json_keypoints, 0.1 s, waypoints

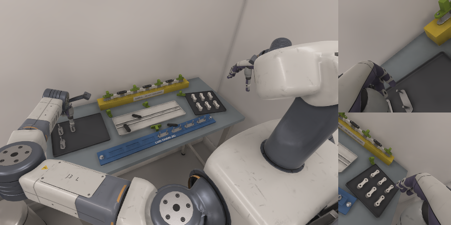R 453 -360 255, 0 0 -100, 100 0 0, 96, tips 15 -12 123, 21 106 124, 4 106 125, -13 107 122, -28 104 102. L 718 362 74, -1 -1 -100, -100 2 1, 33, tips 15 -13 124, 15 -80 126, 6 -44 74, -9 -40 66, -22 -39 59. Base. Camera -21 321 712, 62 -41 -67, -49 -87 8
{"right": {"points": [453.0, -359.8, 375.4, 394.9, -359.9, 255.4, 510.9, -359.8, 255.4], "thumb": [15.0, -12.0, 123.1], "index": [21.1, 105.6, 124.2], "middle": [4.0, 106.3, 125.3], "ring": [-12.5, 106.7, 121.6], "little": [-28.1, 104.4, 102.2]}, "left": {"points": [719.4, 362.8, 194.2, 691.6, 362.8, 74.5, 745.1, 361.5, 74.0], "thumb": [15.2, -13.5, 124.4], "index": [14.6, -80.3, 125.6], "middle": [6.3, -43.6, 74.2], "ring": [-9.5, -39.8, 65.5], "little": [-21.7, -39.1, 59.3]}, "base": [0.0, 0.0, 0.000]}

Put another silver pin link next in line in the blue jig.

{"right": {"points": [452.9, -359.9, 375.4, 394.9, -359.9, 255.4, 510.9, -359.9, 255.4]}, "left": {"points": [724.3, 371.3, 180.1, 696.4, 371.1, 60.3, 751.1, 371.4, 60.0], "thumb": [15.1, -13.0, 124.4], "index": [15.0, -81.5, 125.4], "middle": [6.3, -43.6, 74.3], "ring": [-9.6, -39.8, 65.1], "little": [-21.5, -39.3, 59.4]}, "base": [0.0, 0.5, 0.000]}
